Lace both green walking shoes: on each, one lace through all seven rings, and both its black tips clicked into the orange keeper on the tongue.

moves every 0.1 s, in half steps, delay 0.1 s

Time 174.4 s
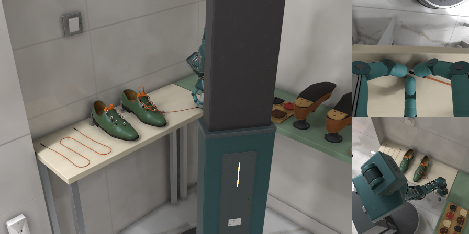C529 R529732688487599495406486468014t500485637i513507637m487508637e532644627

R486478497505444497500
R478490492508410495500
R475494490512390492500
R472492490513390491500
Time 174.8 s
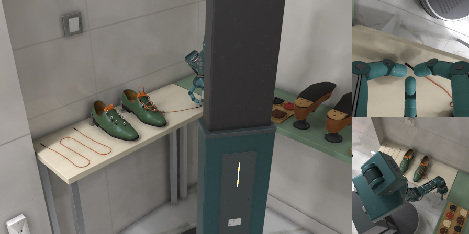C529 R526728687491599494423489437014t500485637i513507637m487508637e533648619

R476496492512412490500
R482500495509438492500
R491502497505468497500
R497502499503488501500
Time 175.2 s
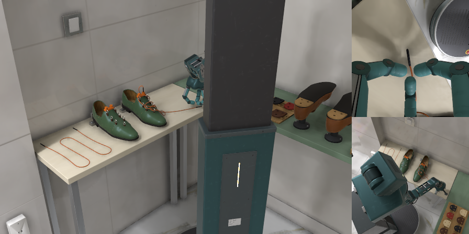C529 R522727686500600499475499403014t500485637i513507637m487508637e534651609

hold
hold
hold
R499510498500498500500
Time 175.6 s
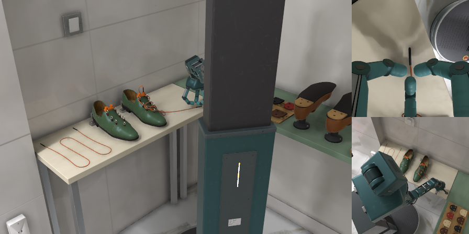C529 R521727686500600500481500402014t500485637i513507637m487508637e535651607

R499520498500494500500
R498524501
R499522503500498500500
R498518501
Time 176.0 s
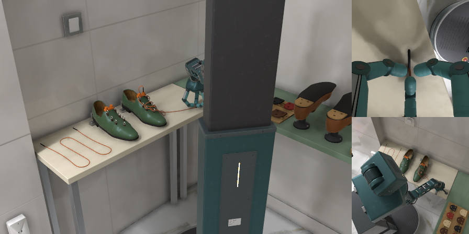C529 R521730686500600500483500401014t500485637i513507637m487508637e535651608

R500516500
hold
R502506499m499500501
hold
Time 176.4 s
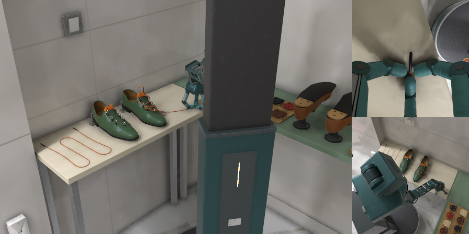C529 R521733686500600500484500401013t500485637i513507637m488507635e534650610

Rt500503500i497498500m501499502
Rt500505500i496497500m503498502
Rt500505500i496497500
Rt500505500i496497500m503498501
